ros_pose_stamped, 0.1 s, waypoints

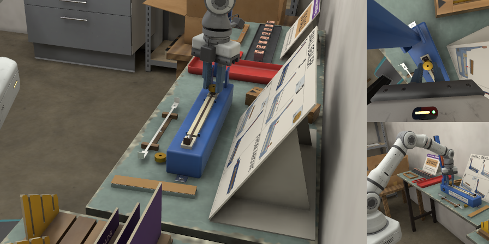R 701 -77 88, 0 0 -100, 76 -65 -1, 25. Base. Camera 506 -1198 592, 10 88 -47, 100 -9 4
pose: {position: {x: 0.7011, y: -0.0770, z: 0.0877}, orientation: {x: -0.909, y: -0.416, z: 0.000, w: 0.003}}
gripper: {position: 0.0250}
base: {forward: 0.0000, left: 0.0000, turn_left: 0.000}

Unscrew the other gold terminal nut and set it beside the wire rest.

pose: {position: {x: 0.7043, y: -0.0780, z: 0.0873}, orientation: {x: -0.679, y: -0.735, z: -0.001, w: 0.005}}
gripper: {position: 0.0199}
base: {forward: -0.0004, left: 0.0000, turn_left: 0.000}
